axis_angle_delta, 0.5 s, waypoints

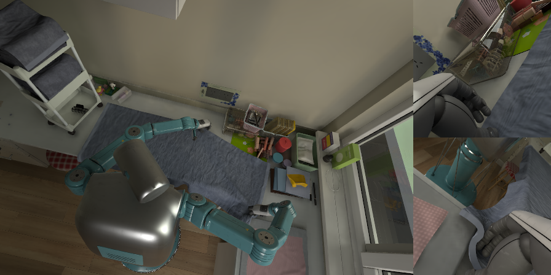R 209 -604 783, -3 -20 -98, 13 97 -20, 32, tips 15 23 125, 21 71 125, 4 71 125. L 658 -218 782, 15 -17 -97, -69 69 -22, 20, tips 16 -29 125, 21 -64 126, 4 -64 125. Camera -25 -189 1928, 48 -4 -88, 19 -97 15

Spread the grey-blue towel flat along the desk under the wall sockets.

right position: 0.0 0.0 0.0; rotation: -0.96 0.26 -0.09 0.1; gripper: 3.2; thumb: 0.0 0.0 0.0; index: -0.1 0.0 0.0; middle: 0.0 -0.1 0.0
left position: -0.3 0.3 1.6; rotation: 0.37 0.23 0.90 0.4; gripper: 2.1; thumb: -0.2 0.0 0.0; index: 0.0 0.0 -0.1; middle: 0.0 0.0 0.0
